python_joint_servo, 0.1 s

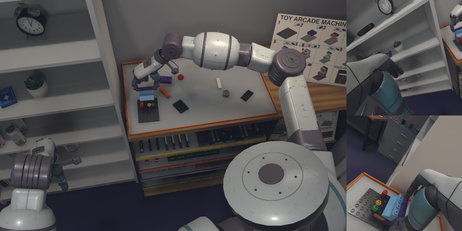R joints 137 30 -94 84 109 -55 -18, 844 38 105, 2 2 -100, 36 93 3, 36, tips 21 20 153, 21 97 155, 9 55 80. L joints 53 91 21 120 91 -90 31, 561 473 274, 0 0 -100, -100 0 0, 119, tips 21 14 152, 30 -130 154, 6 -130 154. Torso joints 269. Camera 28 340 1183, 49 -26 -83, -47 -88 0
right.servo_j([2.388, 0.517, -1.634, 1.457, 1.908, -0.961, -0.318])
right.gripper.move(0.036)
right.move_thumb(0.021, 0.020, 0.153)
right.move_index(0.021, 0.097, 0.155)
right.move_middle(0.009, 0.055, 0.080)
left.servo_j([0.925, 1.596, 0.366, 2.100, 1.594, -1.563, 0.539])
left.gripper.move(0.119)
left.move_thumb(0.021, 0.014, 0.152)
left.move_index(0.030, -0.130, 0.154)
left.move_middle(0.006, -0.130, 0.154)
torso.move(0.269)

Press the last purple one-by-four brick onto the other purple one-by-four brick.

right.servo_j([2.385, 0.516, -1.635, 1.459, 1.904, -0.958, -0.315])
right.gripper.move(0.021)
right.move_thumb(0.024, 0.052, 0.146)
right.move_index(0.025, 0.066, 0.148)
right.move_middle(0.009, 0.055, 0.079)
